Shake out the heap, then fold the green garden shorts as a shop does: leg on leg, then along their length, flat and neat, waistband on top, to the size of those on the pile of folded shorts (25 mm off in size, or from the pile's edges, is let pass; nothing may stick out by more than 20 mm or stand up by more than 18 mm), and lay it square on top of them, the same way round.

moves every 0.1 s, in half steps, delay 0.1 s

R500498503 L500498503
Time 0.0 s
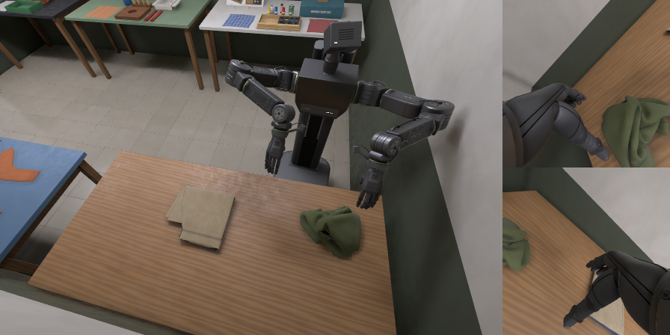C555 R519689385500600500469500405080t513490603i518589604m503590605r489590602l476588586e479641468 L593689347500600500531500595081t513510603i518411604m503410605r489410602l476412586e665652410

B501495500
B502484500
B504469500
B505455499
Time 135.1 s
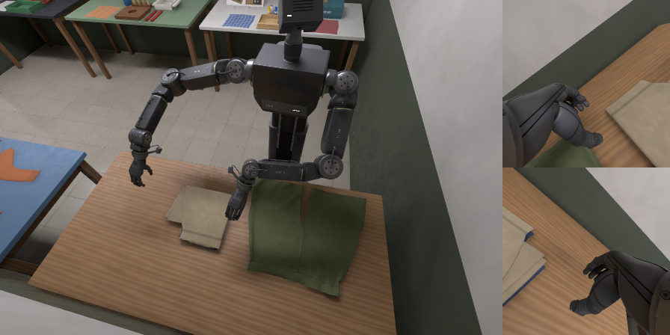C555 R371716383500600500465500406050t513508604i518570605m503571605r489571603l477573592e407652472 L472716344478597490534517592051t512493605i518429605m503429605r489429602l477427592e567680373

B502498526
L503500500 B502498533
B502497541
B503496548
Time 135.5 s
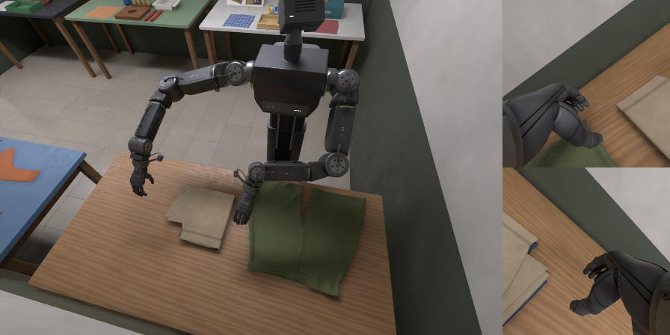C555 R379716368500600500474500403050t513508604i518570605m503571605r489571603l477573592e406652459 L482716338479597488525517595051t512493605i518429605m503429605r489429602l477427592e574680376

B503496554
B503495560
B504495566
B504494571
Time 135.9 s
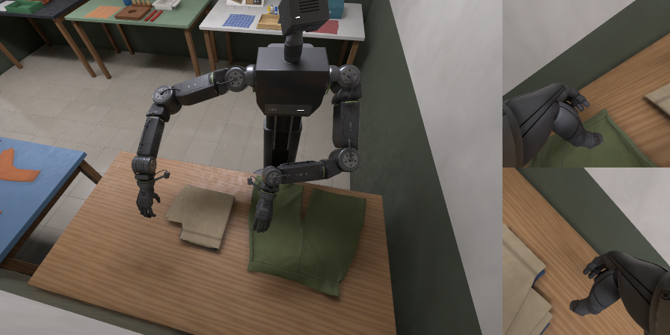C555 R396716341500600500491500400050t513508604i518570605m503571605r489571603l477573592e407652436 L503716330481597484509517598051t512493605i518429605m503429605r489429602l477427592e587680382

B504494575
B504494579
R503498503 B505494582
B505494584
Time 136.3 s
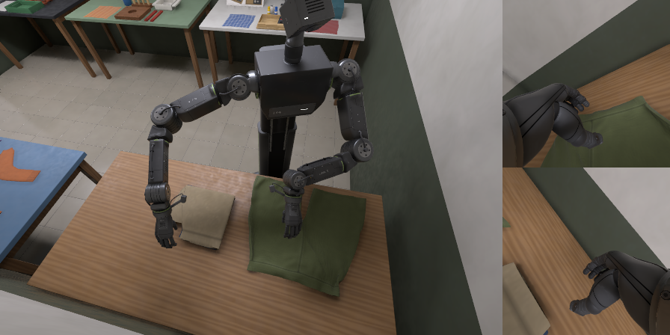C555 R420716315500600500511500401050t513508604i518570605m503571605r489571603l477573592e411652414 L528716325485597481489517598051t512493605i518429605m503429605r489429602l477427592e598680391

B505493586
B505493587
B505493587
B505494586
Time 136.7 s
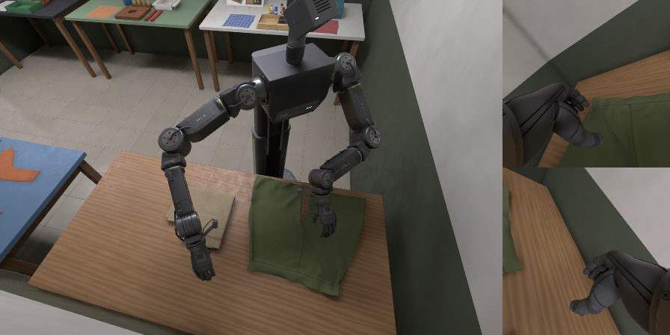C555 R464716287500600500538500408050t513508604i518570605m503571605r489571603l477573592e430652376 L564716326491597478462517591051t512493605i518429605m503429605r489429602l477427592e614680412

B505494585
B505494583
B505493580
B505494576
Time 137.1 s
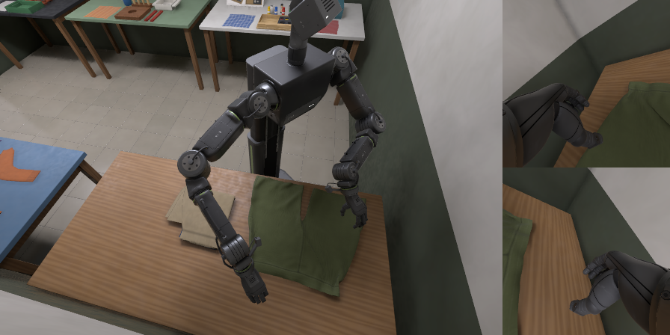C555 R507716273500600500559500419050t513508604i518570605m503571605r489571603l477573592e452652351 L594716336496597476441517579051t512493605i518429605m503429605r489429602l477427592e622680431

B504494572
B504495567
B503495562
B503496556
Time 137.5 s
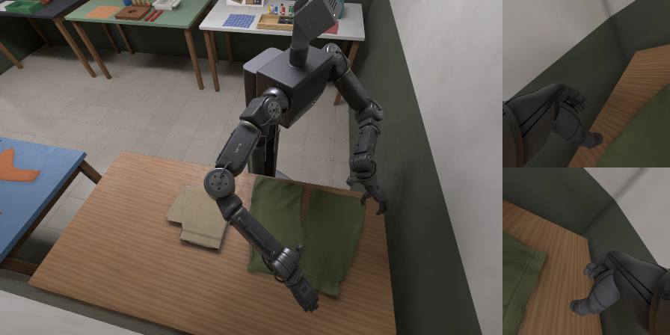C555 R539716270500600500573500431050t513508604i518570605m503571605r489571603l477573592e469652338 L614716347501597476428517567051t512493605i518429605m503429605r489429602l477427592e625680443

B503496550
B503497543
B502497536
B501498528
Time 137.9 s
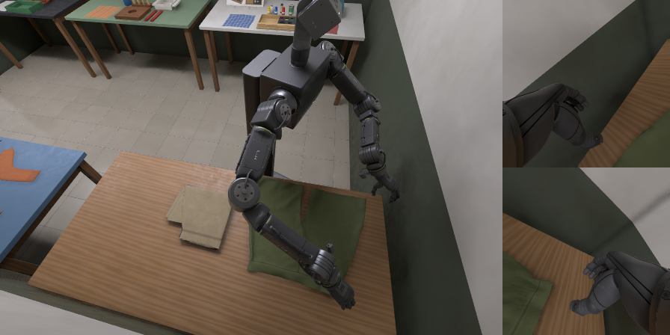C555 R565716271500600500582500442050t513508604i518570605m503571605r489571603l477573592e487652329 L629716358504597476419517557051t512493605i518429605m503429605r489429602l477427592e625680456

B501498520
B501499512
hold
hold
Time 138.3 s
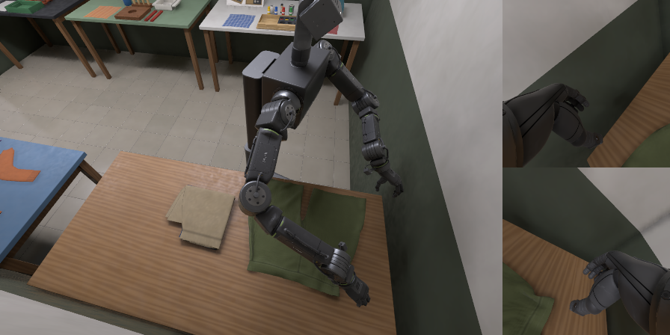C555 R574716273500600500584500446050t513508604i518570605m503571605r489571603l477573592e495652326 L633716363505597476417517552051t512493605i518429605m503429605r489429602l477427592e625680461

hold
hold
R500504506500498500500t500504500i500497500m500497500r500497500l500498500 L498504507501498502500t500497500i500503500m500503501r500503500l500503500
R500512506500496500500t500505500i500495500m500495500r500495500l500493500 L496514514t500495500i500505500m500505501r500505500l500505500
R501528507500490500500t500505500i500495500m500495500l500492499 L493530522504494505500r500505500
